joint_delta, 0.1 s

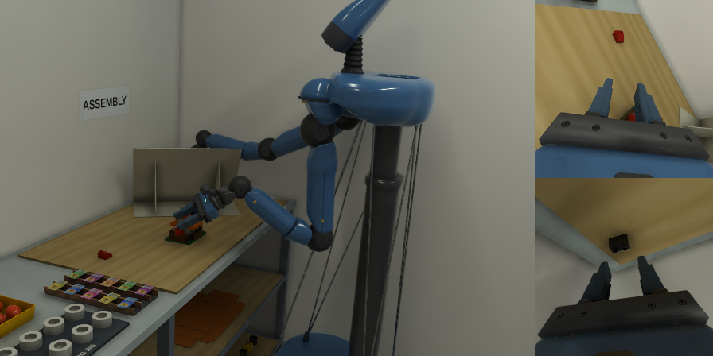R joints 4 55 43 -8 -69 16, 822 -296 66, 47 -16 -87, 33 94 0, 46. L joints 26 -11 139 0 -70 -148, 463 406 116, 76 38 -53, 63 -64 45, 38. Torso joints 587. Base. Camera -332 1851 690, 32 -91 -25, -94 -34 6

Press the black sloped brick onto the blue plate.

R508492502530513439500 B500500500
